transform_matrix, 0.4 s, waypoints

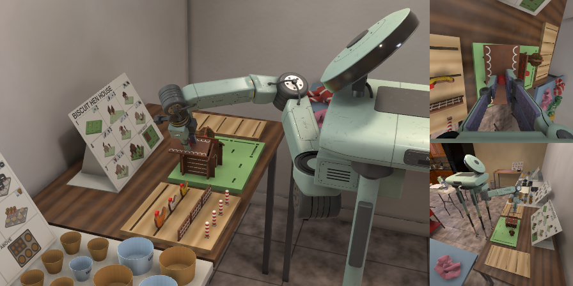R 677 -217 158, 4 -56 -83, 5 -82 56, 16. Base. Camera 100 1206 926, 29 -85 -45, -95 -33 1
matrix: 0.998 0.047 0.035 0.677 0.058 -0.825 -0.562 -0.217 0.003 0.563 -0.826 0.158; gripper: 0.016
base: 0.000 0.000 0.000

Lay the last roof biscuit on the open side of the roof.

matrix: 1.000 0.024 0.013 0.661 0.027 -0.819 -0.573 -0.250 -0.003 0.573 -0.819 0.140
